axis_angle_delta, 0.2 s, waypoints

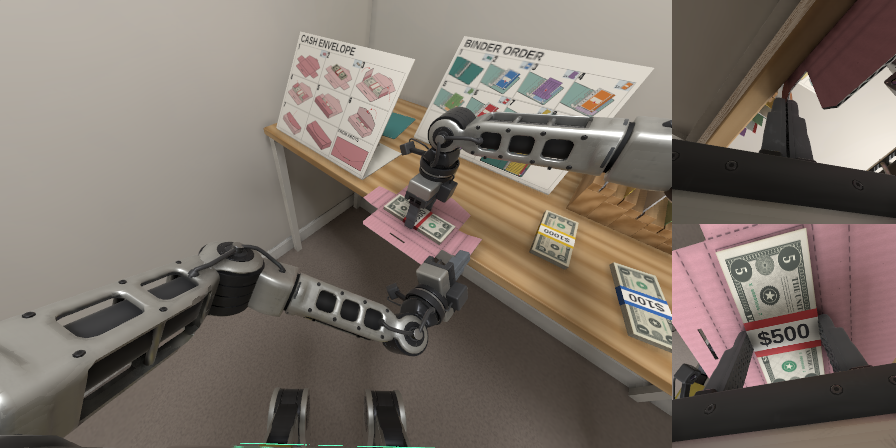R 505 -188 797, 0 0 -100, 71 -70 0, 65. L 387 -252 793, 71 -70 0, 32 33 89, 0. Base. Camera 117 2 1200, 66 1 -75, 2 -100 0

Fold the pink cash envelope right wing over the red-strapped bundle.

right position: 0.0 0.0 -0.4; rotation: 0.83 -0.47 0.31 0.1; gripper: 5.6
left position: 0.5 0.5 0.8; rotation: -0.71 0.70 0.00 26.5; gripper: 0.0
base: 0.0 0.0 0.0
